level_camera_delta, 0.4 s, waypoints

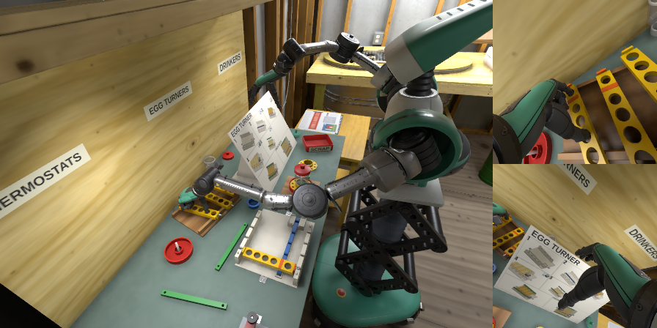R 45 405 930, 0 100 0, -92 0 40, 96, tips 15 -12 123, 21 106 124, 4 106 125, -13 107 122, -28 104 102. L -247 713 682, 0 100 1, 93 0 -38, 58, tips 14 3 124, 15 -97 125, 6 -43 74, -10 -40 66, -22 -39 60. Base. Camera 754, -4 60 80, 100 7 0

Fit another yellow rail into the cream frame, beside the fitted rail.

R500500500 L500501500500500500493t500494500i500505500m500500500r500499500l500500500 B500500500
